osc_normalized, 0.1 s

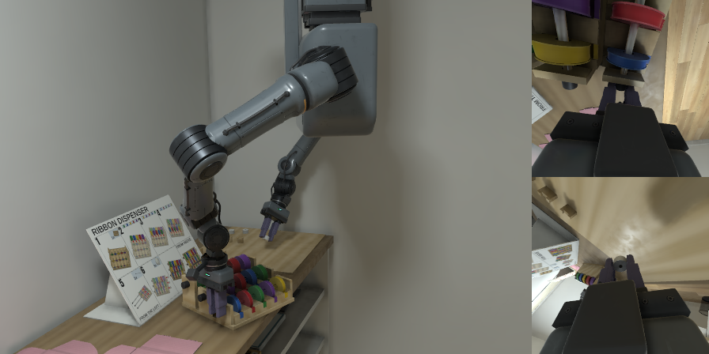R 179 -432 77, 37 52 -77, -79 -27 -56, 24. L 322 123 55, -1 -1 -100, -70 72 0, 19. Base. Camera 205 1434 677, -2 -98 -20, -100 2 -3

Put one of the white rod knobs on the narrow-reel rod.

[-0.046, 0.133, -0.003, 0.090, -0.050, -0.032, 1.00, 0.000, 0.000, 0.000, 0.000, 0.000, 0.000, 1.00, 0.000, 0.000, 0.000]
